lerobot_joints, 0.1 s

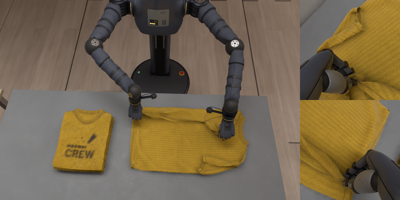R joints 92 20 -113 74 -94 61 -123, 603 -91 833, -39 0 -92, 92 0 -39, 0, tips 15 39 125, 21 52 126, 3 52 126, -13 47 122, -28 49 109. L joints 86 36 -107 47 95 -48 12, 714 362 839, -18 0 -98, -98 0 18, 0, tips 17 -40 125, 23 -54 127, 4 -50 125, -12 -47 122, -28 -49 110. Torso joints 656. Base. Camera 1239 54 2179, -48 -6 -88, -5 100 -4
{"right_j1.pos": 92.4, "right_j2.pos": 20.3, "right_j3.pos": -113.4, "right_j4.pos": 74.0, "right_j5.pos": -93.9, "right_j6.pos": 60.7, "right_j7.pos": -123.1, "right_grip.pos": 0, "right_thumb_x.pos": 15.3, "right_thumb_y.pos": 39.2, "right_thumb_z.pos": 125.4, "right_index_x.pos": 21.5, "right_index_y.pos": 52.5, "right_index_z.pos": 126.2, "right_middle_x.pos": 3.1, "right_middle_y.pos": 52.4, "right_middle_z.pos": 125.8, "right_ring_x.pos": -12.6, "right_ring_y.pos": 46.9, "right_ring_z.pos": 121.7, "right_little_x.pos": -27.9, "right_little_y.pos": 48.8, "right_little_z.pos": 108.7, "left_j1.pos": 86.1, "left_j2.pos": 36.2, "left_j3.pos": -106.8, "left_j4.pos": 46.5, "left_j5.pos": 95.2, "left_j6.pos": -47.7, "left_j7.pos": 12.4, "left_grip.pos": 0, "left_thumb_x.pos": 16.6, "left_thumb_y.pos": -40.2, "left_thumb_z.pos": 125.0, "left_index_x.pos": 22.9, "left_index_y.pos": -53.9, "left_index_z.pos": 126.6, "left_middle_x.pos": 3.7, "left_middle_y.pos": -50.2, "left_middle_z.pos": 125.0, "left_ring_x.pos": -12.3, "left_ring_y.pos": -46.9, "left_ring_z.pos": 121.8, "left_little_x.pos": -27.8, "left_little_y.pos": -48.8, "left_little_z.pos": 109.6, "t1.pos": 655.6, "forward.pos": 0.0, "left.pos": 0.0, "turn_left.pos": 0.0}

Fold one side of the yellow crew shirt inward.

{"right_j1.pos": 92.1, "right_j2.pos": 20.4, "right_j3.pos": -113.6, "right_j4.pos": 74.3, "right_j5.pos": -94.7, "right_j6.pos": 59.9, "right_j7.pos": -122.5, "right_grip.pos": 0, "right_thumb_x.pos": 19.1, "right_thumb_y.pos": 74.6, "right_thumb_z.pos": 107.9, "right_index_x.pos": 19.0, "right_index_y.pos": 32.6, "right_index_z.pos": 117.3, "right_middle_x.pos": 4.6, "right_middle_y.pos": 43.2, "right_middle_z.pos": 120.9, "right_ring_x.pos": -12.6, "right_ring_y.pos": 47.6, "right_ring_z.pos": 121.7, "right_little_x.pos": -27.8, "right_little_y.pos": 49.2, "right_little_z.pos": 109.2, "left_j1.pos": 85.2, "left_j2.pos": 35.6, "left_j3.pos": -106.4, "left_j4.pos": 45.4, "left_j5.pos": 95.3, "left_j6.pos": -47.2, "left_j7.pos": 11.8, "left_grip.pos": 0, "left_thumb_x.pos": 19.2, "left_thumb_y.pos": -73.1, "left_thumb_z.pos": 108.5, "left_index_x.pos": 18.9, "left_index_y.pos": -33.5, "left_index_z.pos": 117.2, "left_middle_x.pos": 4.6, "left_middle_y.pos": -42.4, "left_middle_z.pos": 120.9, "left_ring_x.pos": -12.6, "left_ring_y.pos": -47.1, "left_ring_z.pos": 121.8, "left_little_x.pos": -27.7, "left_little_y.pos": -48.7, "left_little_z.pos": 109.6, "t1.pos": 655.7, "forward.pos": -0.2, "left.pos": 0.0, "turn_left.pos": 0.0}
